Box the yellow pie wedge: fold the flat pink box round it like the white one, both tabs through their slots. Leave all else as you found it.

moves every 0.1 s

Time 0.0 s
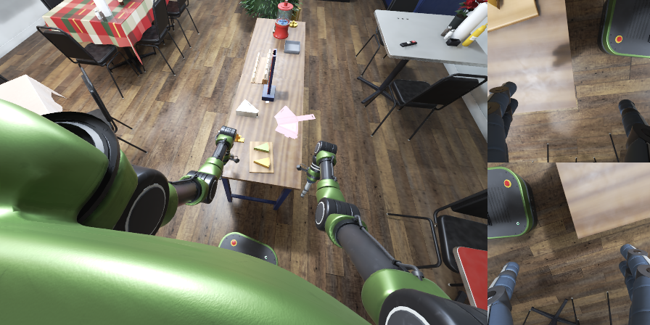C563 R583726336500600500537500593126t500425646i512574647m488574647e569640273 L473734363500600500462500407126t500575645i512426647m488426647e461648300

R500499499 L500499499
B500499501
B501496503
B502492507
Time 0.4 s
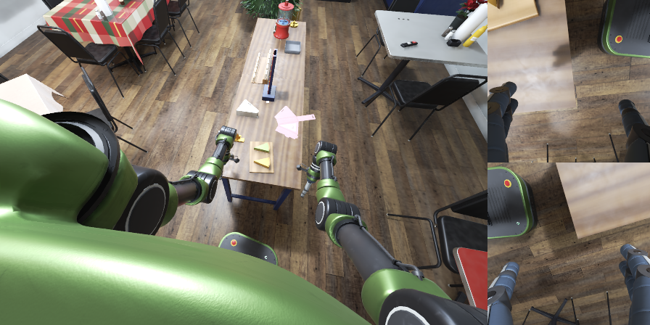C563 R583726336500600500537500593126t500425646i512574647m488574647e569639273 L473734363500600500462500407126t500575645i512426647m488426647e462648301

B503487511
B504483515
B505479519
B506476523
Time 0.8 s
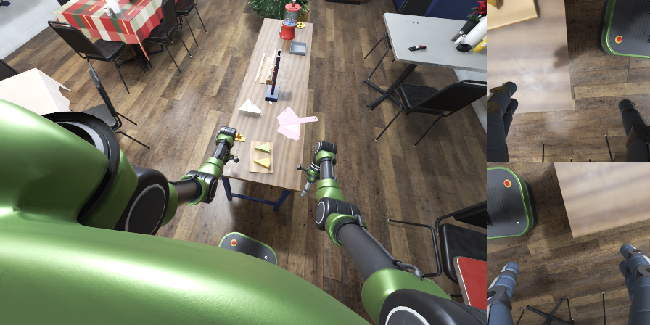C563 R583726336500600500537500593126t500425646i512574647m488574647e568639273 L473734363500600500462500407126t500575645i512426647m488426647e461648301

B506472526
B507468529
B509463533
B510460536
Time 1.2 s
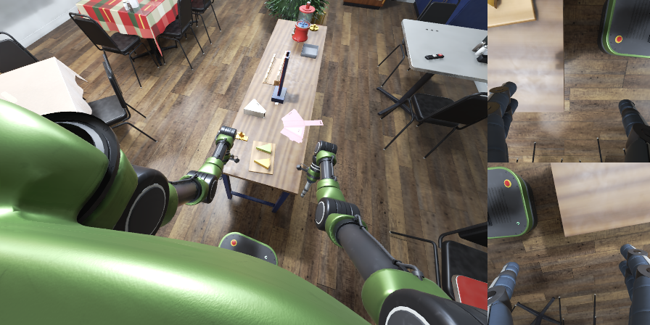C563 R583726336500600500537500593126t500425646i512574647m488574647e568639273 L473734363500600500462500407126t500575645i512426647m488426647e461648302

B511457539
B512453542
B513450545
B514447548
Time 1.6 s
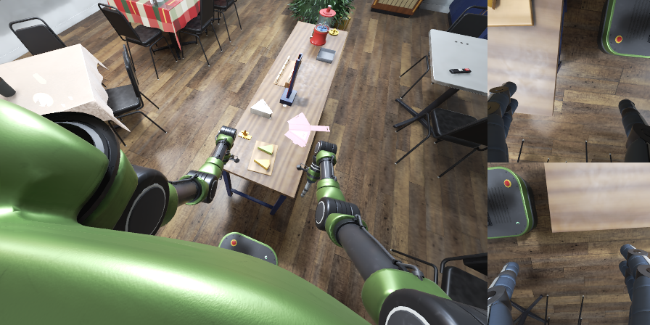C563 R583726336500600500537500593126t500425646i512574647m488574647e567639273 L473734363500600500462500407126t500575645i512426647m488426647e460648302

B515444551
B515441554
B516439556
B517437558
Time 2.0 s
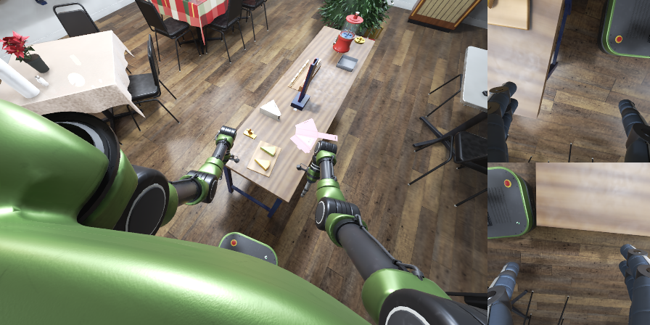C563 R583726336500600500537500593126t500425646i512574647m488574647e567639273 L473734364500600500462500407126t500575645i512426647m488426647e460648302

B518434560
B518432562
B519430563
B520428565
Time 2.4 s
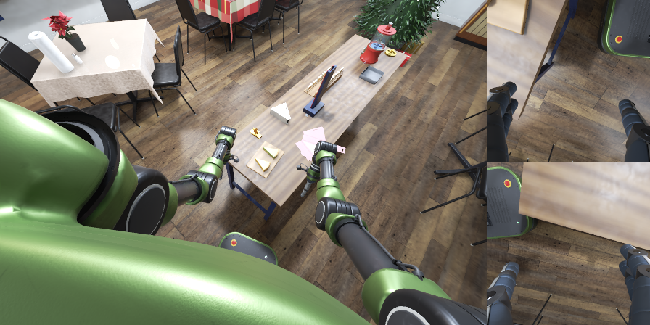C563 R583726336500600500537500593126t500425646i512574647m488574647e566639273 L473734364500600500462500407126t500575645i512426647m488426647e460648303

B520427566
B521426568
B521425569
B521424569
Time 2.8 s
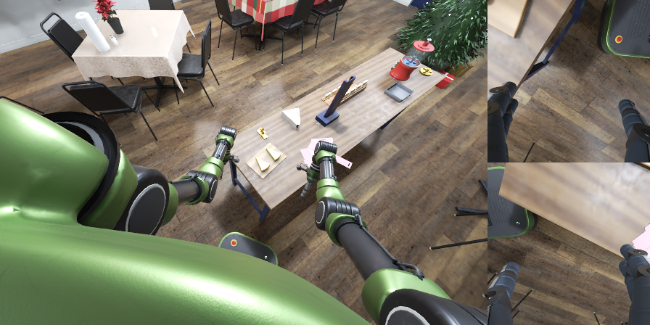C563 R583726336500600500537500593126t500425646i512574647m488574647e566639273 L473734364500600500462500407126t500575645i512426647m488426647e459648303

B521424569
B522424570
B522424571
B521424570
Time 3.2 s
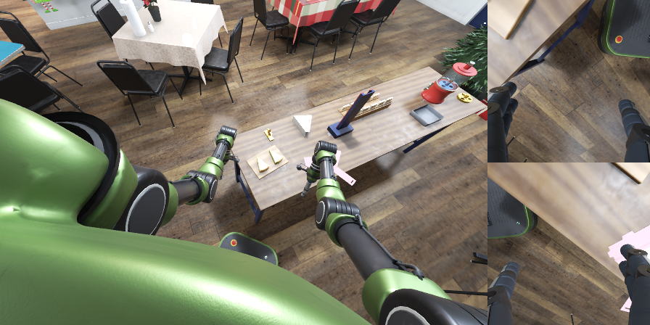C563 R583726336500600500537500593126t500425646i512574647m488574647e566639273 L473734364500600500462500407126t500575645i512426647m488426647e459648303

B521424569
B521424569
B521425569
B521426568
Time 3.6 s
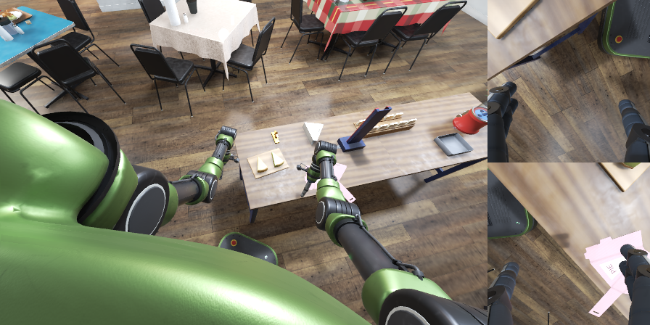C563 R583726336500600500537500593126t500425646i512574647m488574647e566639273 L473734364500600500462500407126t500575645i512426647m488426647e459648303

B520427566
B519429565
B519431563
B519432562
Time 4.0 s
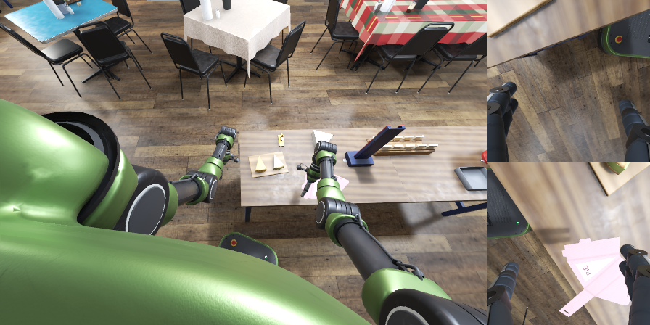C563 R583726336500600500537500593126t500425646i512574647m488574647e566639273 L473734364500600500462500407126t500575645i512426647m488426647e459648303

B518434560
B517436558
B516439555
B515442553
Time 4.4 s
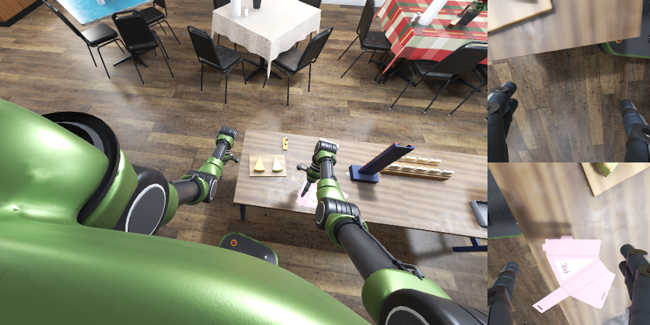C563 R582726336500600500537500593126t500425646i512574647m488574647e566639273 L473734364500600500462500407126t500575645i512426647m488426647e459648302

B514445551
B514447548
B513450545
B512454542
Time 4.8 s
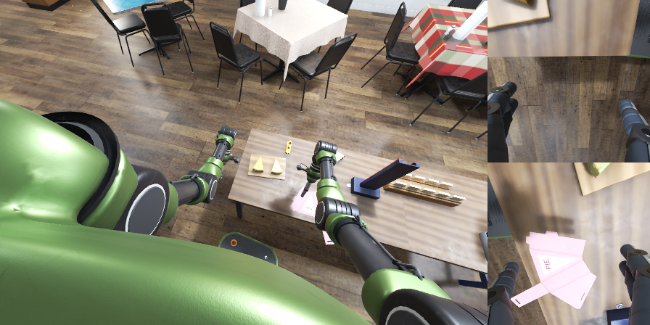C563 R583726336500600500537500593126t500425646i512574647m488574647e567639273 L473734364500600500462500407126t500575645i512426647m488426647e460648302

B511457539
B510460536
B508464533
B507468529
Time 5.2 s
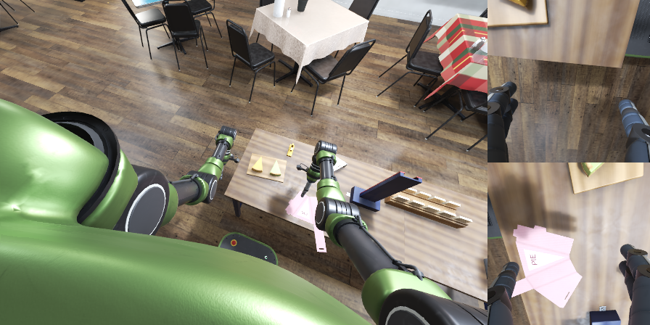C563 R582726336500600500537500593126t500425646i512574647m488574647e567639273 L472734363500600500462500407126t500575645i512426647m488426647e460648301

B507472525
B506476522
B505480518
B503484515
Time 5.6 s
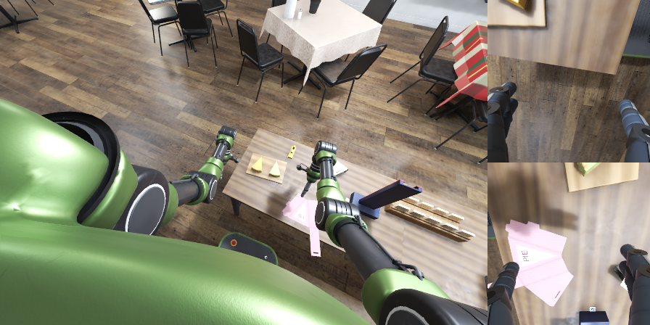C563 R582726336500600500537500593126t500425646i512574647m488574647e568639274 L472734363500600500462500407126t500575645i512426647m488426647e461648301

B503488511
B502492507
hold
hold
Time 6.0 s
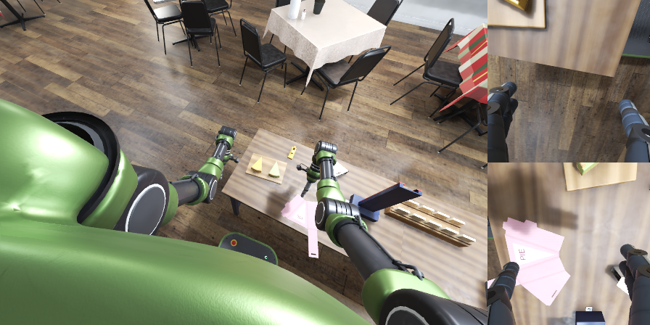C563 R582726336500600500537500593126t500425646i512574647m488574647e568640274 L472734363500600500462500407126t500575645i512426647m488426647e461648300

hold
hold
hold
hold
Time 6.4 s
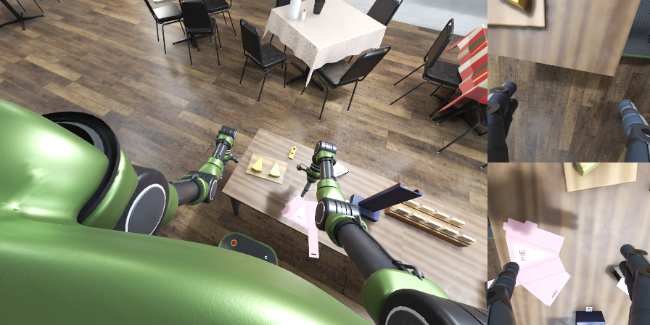C563 R583726336500600500537500593126t500425646i512574647m488574647e569639274 L473734363500600500462500407126t500575645i512426647m488426647e462648300

R511502494503509500500t500502500i500498500m500498500 L509497507506494499500t500497500i500503500m500503500
R522505489505518501500t500511500i500489500m500489500 L518495516513487498500t500489500i500511500m500511500
R533508483507528501500t500512500i500488500m500488500 L527492524518479496500t500488500i500512500m500512500
R539508479508533502500t500511499i500489499m500489499 L532489527520474495500t500489500i500511500m500511500
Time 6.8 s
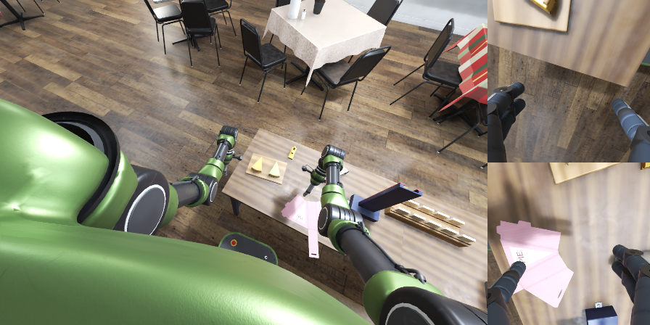C563 R588727334500600504551497586113t500434646i512564647m488564647e571642269 L477734367501600510472510404113t500566646i512436647m488436647e462649299

R540506475508536502500t500510499i500490499m500490499 L534485527520471493500t500489500i500511500m500511500
R539503473507538503500t500511500i500489500m500489500 L535482525519469491500t500489500i500511500m500511500
R537501472507538504500t500512500i500488500m500488500 L535479521516468489500t500489500i500511500m500511500
R536500471506538505500t500504500i500499500m500499500 L535477518514467488500t500500499i500500499m500500499
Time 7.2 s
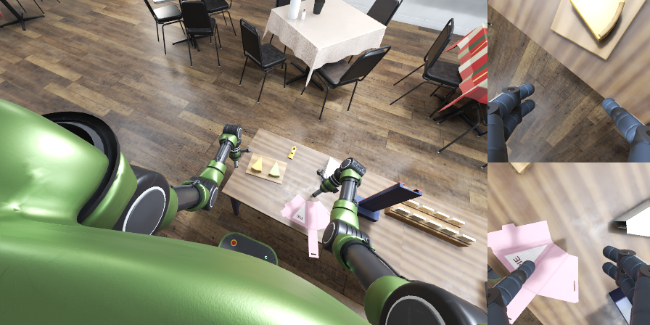C563 R601729326500599513583493555084t500449646i512550647m488550647e574647258 L489728378502594533510532406085t500552646i512449647m488449647e462650295

R534499470506538505500t500509500i500493500m500493500 L535474515511467486500t500491500i500507500m500507500
R533498469506538506500t500503500i500497500m500497500 L534473511509467485500t500497500i500503500m500503500
R531495468505537507500t500505500i500495500m500495500 L534472507506467483500t500495500i500505500m500505500
R529492467505537509500t500505500i500496500m500496500 L535471504504468482500t500489499i500509500m500509500
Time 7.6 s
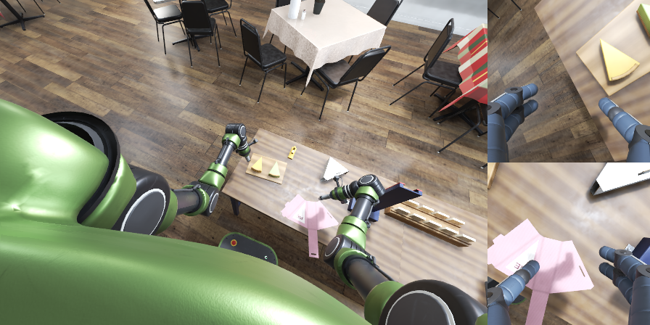C563 R612728316499598519599497516076t500453645i512547647m488547647e575651246 L500719382503590543548536420078t500548646i512453647m488453647e462652291

R527489467505537510500t500518498i500487499m500487499 L535470500501468481500t500499500i500502500m500502500
R524488466505537511500t500504500i500497500m500497500 L535469497499469480500
R521486465505536511500t500496500i500501500m500501500 L536468493496470478500i500497500m500497500
R519484464505536512500 L535468490494471477500
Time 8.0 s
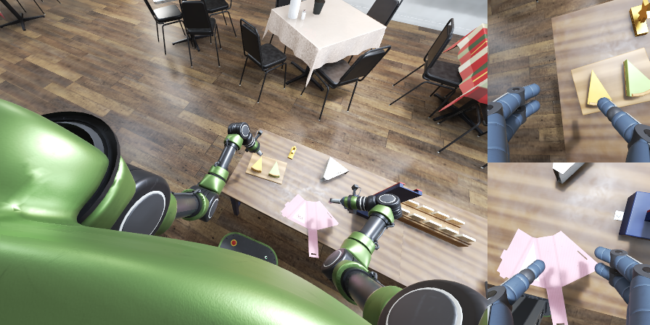C563 R620725306496597525597510476067t500458645i512542646m488542646e573653237 L512710381507590543578522442075t500547646i512455647m488455647e462653288

R516481464505535513500 L533469488492475478500
R515479465506535514500 L528473489492480481500
R513476466506534515500 L518481491494487487500
R511473466507534516500 L509490495497493493500
